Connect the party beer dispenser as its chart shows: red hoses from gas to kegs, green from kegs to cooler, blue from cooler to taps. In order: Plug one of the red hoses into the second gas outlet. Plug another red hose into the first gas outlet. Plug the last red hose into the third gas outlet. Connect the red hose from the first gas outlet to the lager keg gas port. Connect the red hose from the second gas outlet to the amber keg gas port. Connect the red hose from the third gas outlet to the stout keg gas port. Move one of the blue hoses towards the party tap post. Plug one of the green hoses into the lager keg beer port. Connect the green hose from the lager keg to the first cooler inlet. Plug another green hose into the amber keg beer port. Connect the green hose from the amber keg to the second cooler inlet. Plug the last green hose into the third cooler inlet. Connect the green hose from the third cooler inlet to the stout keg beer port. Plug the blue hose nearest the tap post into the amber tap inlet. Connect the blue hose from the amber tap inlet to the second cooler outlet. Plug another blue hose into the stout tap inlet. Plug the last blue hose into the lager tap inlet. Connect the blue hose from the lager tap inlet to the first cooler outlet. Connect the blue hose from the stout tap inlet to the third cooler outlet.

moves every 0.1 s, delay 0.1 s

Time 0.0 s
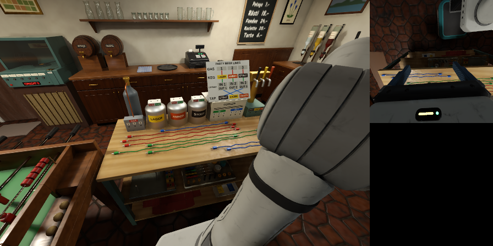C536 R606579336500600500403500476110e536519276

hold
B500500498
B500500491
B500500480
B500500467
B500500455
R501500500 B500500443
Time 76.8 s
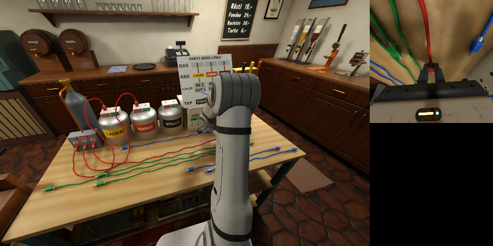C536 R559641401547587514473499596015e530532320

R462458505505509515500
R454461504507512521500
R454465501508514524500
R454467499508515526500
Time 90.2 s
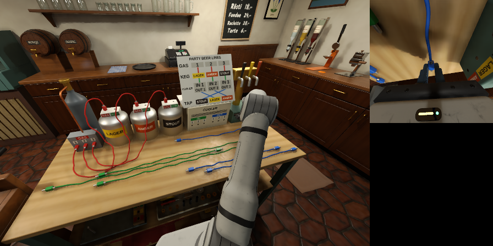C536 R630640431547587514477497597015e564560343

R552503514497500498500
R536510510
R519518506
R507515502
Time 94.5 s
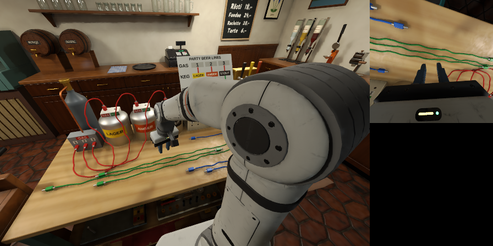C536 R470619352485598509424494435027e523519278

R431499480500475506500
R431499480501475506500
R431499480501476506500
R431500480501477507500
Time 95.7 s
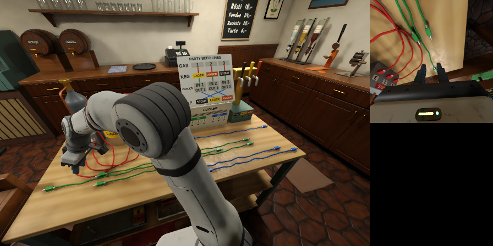C536 R388620329461592491507494400027e486531293

R432513489502489508500
R436516491502491507500
R444517493502493506500
R461519495501496504500
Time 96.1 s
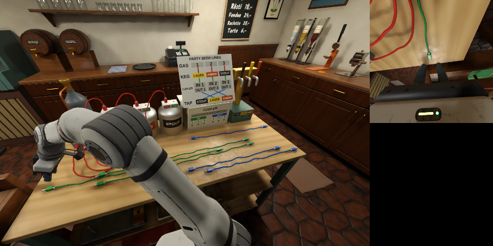C536 R357627324453587487526499403027e464548297

R478520498500498502500
R491516499
R496511499500500500500
hold
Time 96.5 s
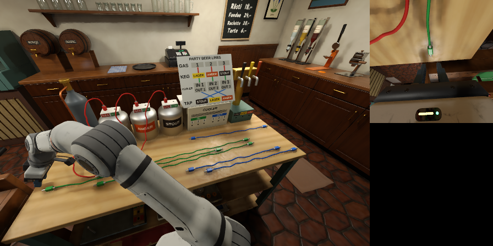C536 R349634323452586486528500404027e459554298

R499501500
hold
hold
R501504501
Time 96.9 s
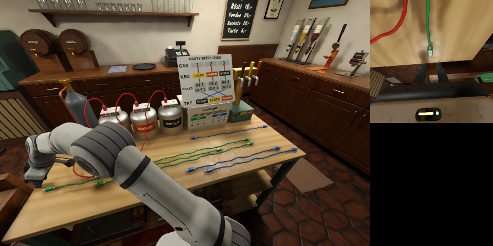C536 R349635323452587486528500404027e458554298

R501509501
R501516501500501499500
R501520501500502499500
R501521500
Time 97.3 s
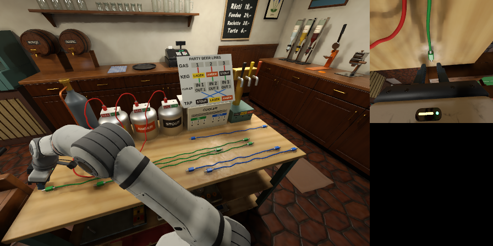C536 R349641323453587486527500404027e457556299

R501518500
R501514500
R501511501
R500507500
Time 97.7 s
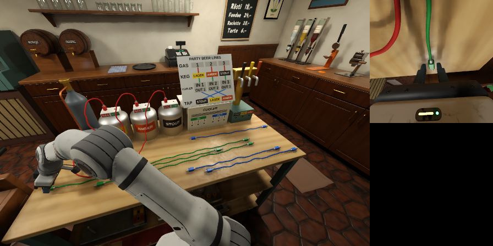C536 R349648324452587487527500404027e456558299

R500504500
hold
hold
R500501500500500500473
hold
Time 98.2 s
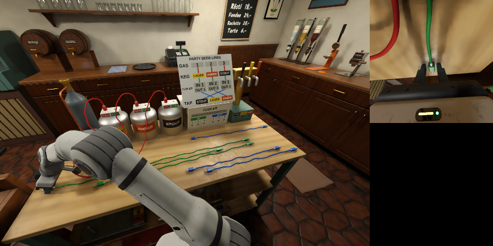C536 R349648324452587487527500404027e455558299

hold
hold
hold
hold
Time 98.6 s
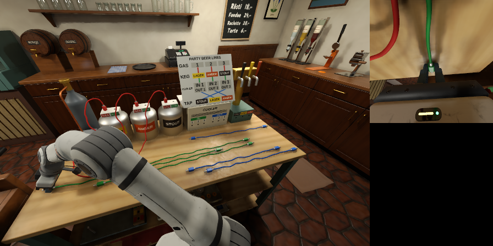C536 R349648324452587487526500404015e455558299

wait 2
R500497500
R500492500
R502478501
R506466505501499499500
R520457514505497495500
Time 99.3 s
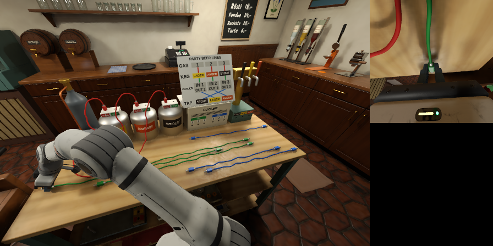C536 R350644324452587487526500404015e457556299

R533454524510494491500
R542455529514490486500
R545458531518487482500
R546460530520486480500
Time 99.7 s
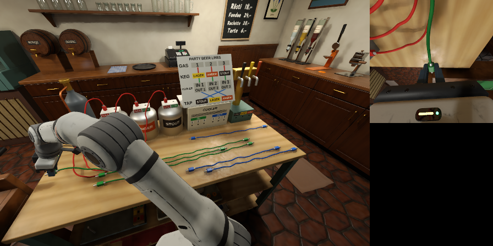C536 R364624334467594496538510408015e467546298

R548458529520486480500
R548457528520487480500
R548457526521487479500
R548456526521486479500
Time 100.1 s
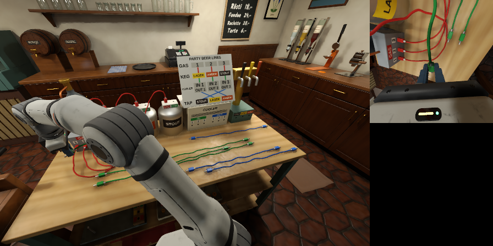C536 R384606346492598520560521423015e474540295

R546456529520486480500
R537460540520486480500
R526466551521486480500
R515473561521486480500
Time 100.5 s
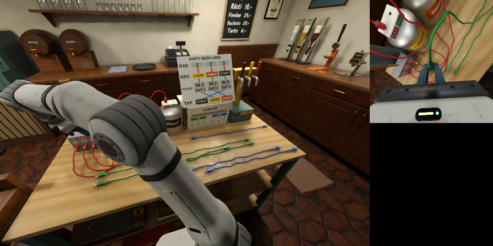C536 R401588361512587548580521444015e478536294

R507477566521486480500
R499482568521486480500
R494486568520487481500
R493492565516489485500
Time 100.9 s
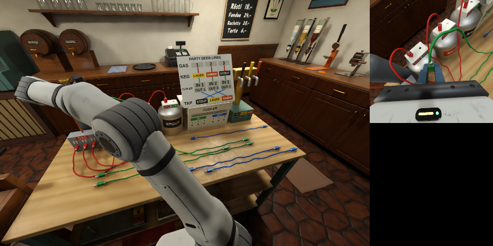C536 R404580385521567571592511463015e474541299

R494500559512492489500
R497509541507495494500
R499515523
R501512510501499499500
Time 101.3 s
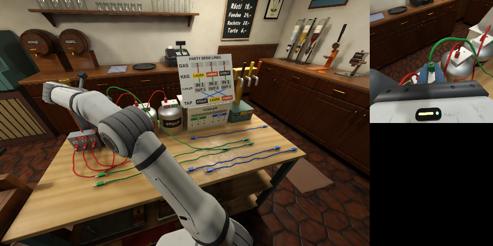C536 R402580409522550584597500475015e468551309

R500507505
R500504502
hold
hold
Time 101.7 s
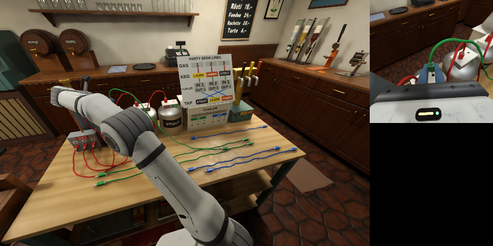C536 R402583411521550584597500475015e467552310

hold
hold
hold
hold
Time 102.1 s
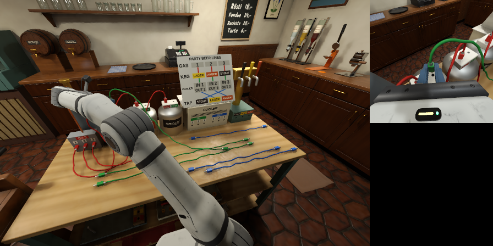C536 R402583411521550584597500475015e467552310

hold
R500501500
R500503500
R501504499
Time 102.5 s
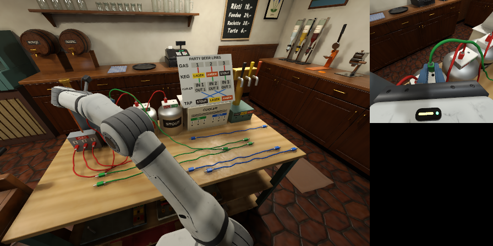C536 R402583411521550584597500475015e467552310

R501504499
R501504499500499500500
R500505500
R500505500
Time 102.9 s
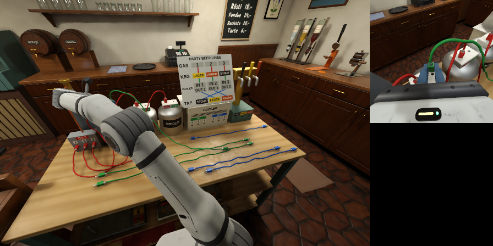C536 R403585411521550584597500476015e468551310

R500505500
R500505500
R501504500
R501505500
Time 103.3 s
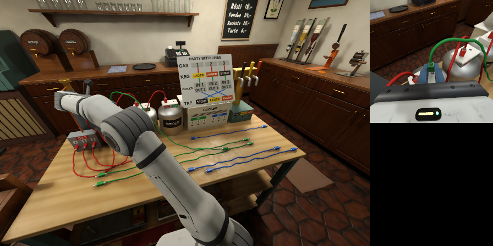C536 R402588411521550584597500476015e467551310

R500505500
R500505500
R500506499500500500500
R500507499
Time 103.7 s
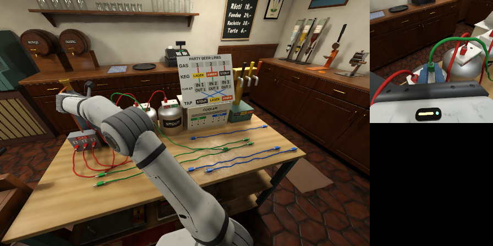C536 R403589411521550584597500476015e467551310

R500508499
R500508499
R500509500
R500511500
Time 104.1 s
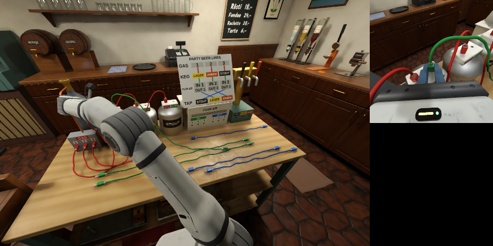C536 R402591411520548585597501476015e467551310

R500512500
R500512500
R500514500
R499501501500500500500
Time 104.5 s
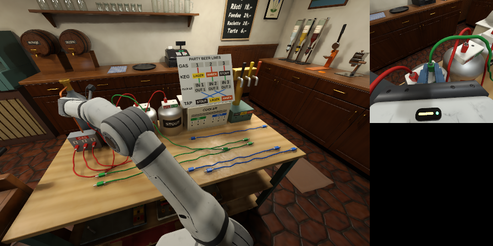C536 R402592411520548585597501477015e467551311

R500501500498500500500
R500501500498500500500
hold
hold
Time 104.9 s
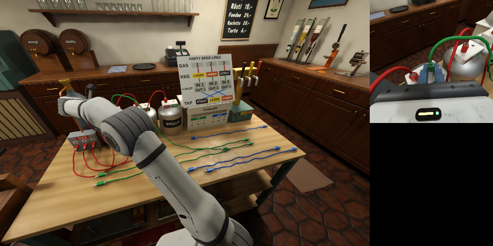C536 R403592411520549585597501477015e467551310

hold
R500501500499500500500
R500500500
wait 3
R500500499499500500514
R500500499499500500512
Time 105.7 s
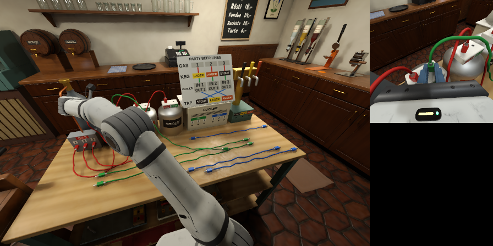C536 R403592411520549585597500477015e467551310

hold
hold
hold
hold
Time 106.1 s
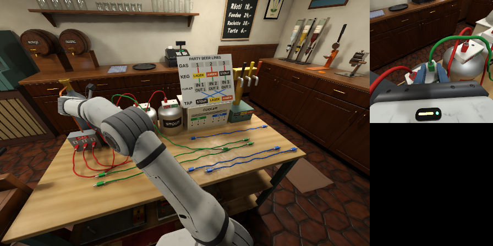C536 R403592411520550584597500477027e467551310

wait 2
R499497496
R499492490
R505478480501501502500
R514465475502502506500
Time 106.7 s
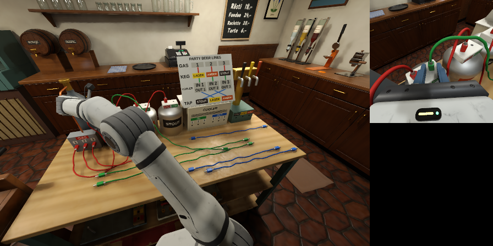C536 R403590408520550584597500476027e469548307

R530459481503507513500
R542462490503512520500
R546470496502515524500
R544477496503516525500
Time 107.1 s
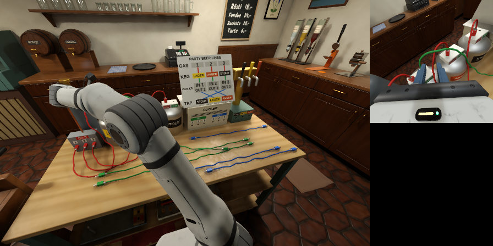C536 R416574401519551584591523465027e484535300

R542485496503517524500
R542489497503518524500
R542491496502519524500
R543494496502519524500
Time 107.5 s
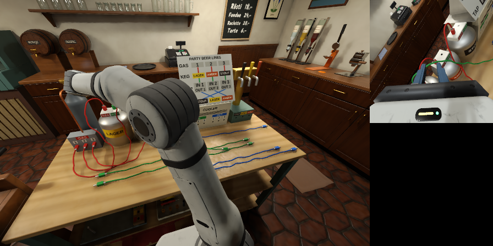C536 R434567400521554582565554447027e497528295

R543497496503519524500
R543498496503520523500
R543499496504520522500
R542501496504521522500
